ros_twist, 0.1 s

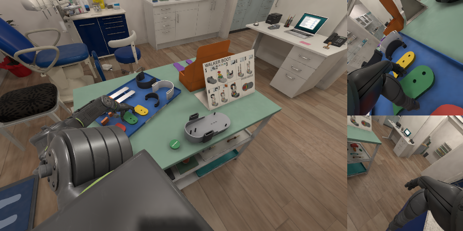R 407 -451 322, 0 0 -100, 100 2 0, 81, tips 13 -11 103, 20 89 104, 5 90 105, -9 33 55, -18 32 50. L 269 662 24, 0 0 -100, -99 -17 0, 70, tips 13 2 105, 20 -81 105, 5 -81 105, -8 -33 56, -18 -32 50. Base. Head 48 49. Camera 103 58 676, 44 49 -76, 74 -67 0

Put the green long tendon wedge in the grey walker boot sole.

right_twist: {linear: {x: 0.000, y: 0.000, z: 0.000}, angular: {x: 0.00, y: 0.00, z: 0.00}}
right_gripper: {position: 0.081}
right_thumb: {thumb_x: 0.000, thumb_y: 0.000, thumb_z: 0.000}
right_index: {index_x: 0.000, index_y: 0.000, index_z: 0.000}
right_middle: {middle_x: 0.000, middle_y: 0.000, middle_z: 0.000}
right_ring: {ring_x: 0.000, ring_y: 0.000, ring_z: 0.000}
right_little: {little_x: 0.000, little_y: 0.000, little_z: 0.000}
left_twist: {linear: {x: 0.000, y: 0.000, z: 0.000}, angular: {x: 0.00, y: 0.00, z: 0.00}}
left_gripper: {position: 0.070}
left_thumb: {thumb_x: 0.000, thumb_y: 0.000, thumb_z: 0.000}
left_index: {index_x: 0.000, index_y: 0.000, index_z: 0.000}
left_middle: {middle_x: 0.000, middle_y: 0.000, middle_z: 0.000}
left_ring: {ring_x: 0.000, ring_y: 0.000, ring_z: 0.000}
left_little: {little_x: 0.000, little_y: 0.000, little_z: 0.000}
cmd_vel: {linear: {x: 0.000, y: 0.000}, angular: {z: 0.00}}
head: {pan: 0.00, tilt: 0.00}
